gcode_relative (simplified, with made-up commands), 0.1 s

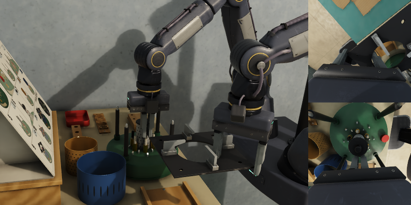R 469 -58 116, 0 0 -100, -100 -1 0, 7. L 357 253 181, -1 0 -100, 72 -69 0, 75. Base. Camera 720 825 546, -27 -90 -35, -96 27 5

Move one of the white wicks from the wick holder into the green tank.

T1 G91 G1 X0.0 Y0.0 Z-1.4 A0.0 B0.0 C0.0 S0.0
T2 G91 G1 X0.0 Y0.0 Z0.0 A0.0 B0.0 C0.0 S65.0
